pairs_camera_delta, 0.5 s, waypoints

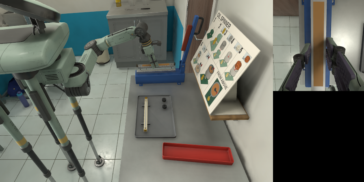R 121 -182 1213, 38 72 58, -4 64 -77, 31. Base. Camera 778, -8 -77 -63

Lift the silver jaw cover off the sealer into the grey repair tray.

position x=-4 y=+38 z=-60 rotation rx=-1.3 ry=-12.8 rz=-10.5 grip=-8 | base forward=+0 left=+0 turn_left=+0.0
